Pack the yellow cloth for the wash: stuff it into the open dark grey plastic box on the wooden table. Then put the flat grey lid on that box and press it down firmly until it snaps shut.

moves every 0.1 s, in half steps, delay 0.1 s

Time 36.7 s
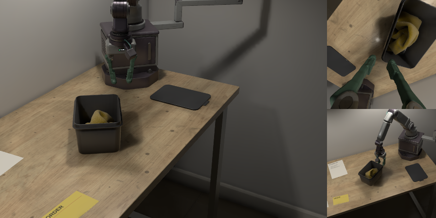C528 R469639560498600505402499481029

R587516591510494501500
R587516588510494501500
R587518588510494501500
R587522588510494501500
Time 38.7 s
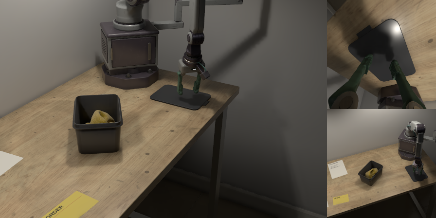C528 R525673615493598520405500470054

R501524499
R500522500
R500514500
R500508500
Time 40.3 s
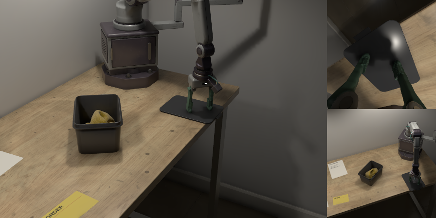C528 R535678590498600507404500470059

R507474496497518500500
R511484494499532501500
R515494493499548501500
R520498491499560501500
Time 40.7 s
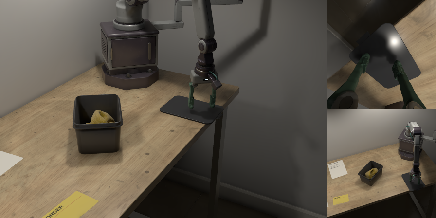C528 R536674589498600506401499487059

R522500488499568501500
R522500488499570501500
R524500490499572501500
R524500490497572503500
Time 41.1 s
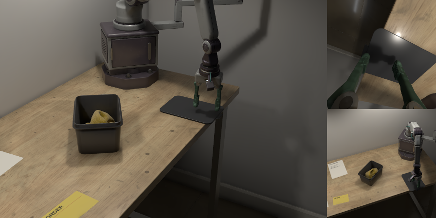C528 R541674587500600505407498537059

R522500488499572504500
R524500487499574501500
R525500488499574501500
R524500490497572503500
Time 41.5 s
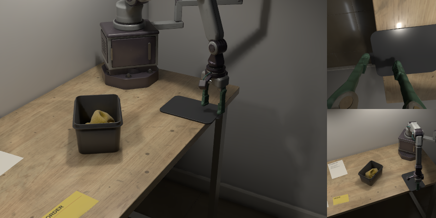C528 R546674584501600504439498579059

R522500488497572503500
R522500488499572501500
R522500488499574501500
R522500488497574503500
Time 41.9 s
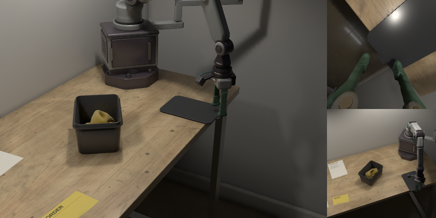C528 R551674582501600502488498599059

R522500488497570503500
R521500490499562501500
R515500493499548501500
R510500496499532501500
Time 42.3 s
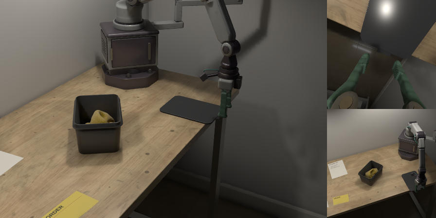C528 R556674580500600501536499593059

R506500497500518500500
R503500500500508500500
hold
R500500500
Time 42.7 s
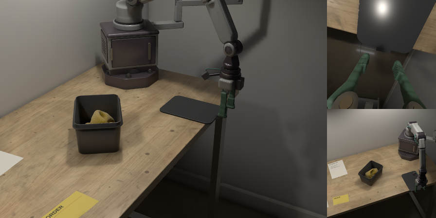C528 R557674579500600500547500588059

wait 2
R497520500
R496538501
R494540503
R493530504
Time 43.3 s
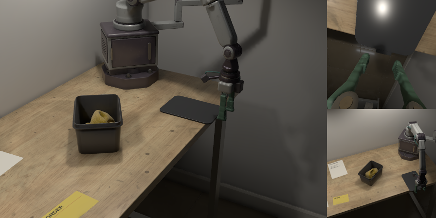C528 R556678579500600500547500588059

R487518507
R483508509
R489502506
R494500503
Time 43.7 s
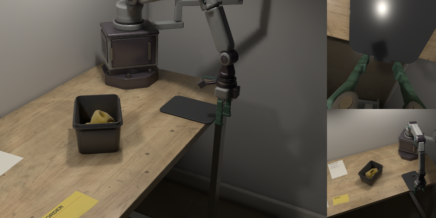C528 R554682581500600500547500588059

hold
hold
R500500500500500500470
hold
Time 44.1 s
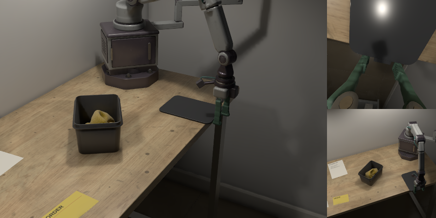C528 R553682581500600500547500588059

hold
hold
hold
hold
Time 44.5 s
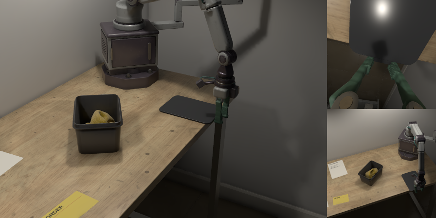C528 R553682581500600500547500588035

R500500500500500500492
hold
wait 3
R499478499500498500500
R493452499500494500500
